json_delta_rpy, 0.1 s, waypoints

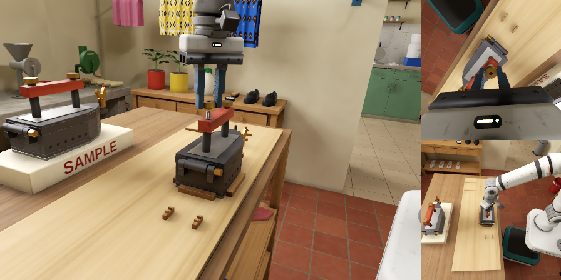R 513 100 1020, 0 0 -100, 49 87 0, 26. Camera 175 529 1139, 57 -75 -34, -78 -62 5

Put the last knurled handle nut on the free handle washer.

{"arm": {"position": {"x": -0.5, "y": -1.0, "z": -7.2}, "rotation": {"roll": 0.2, "pitch": 0.1, "yaw": -0.6}, "grip": 0.20}}
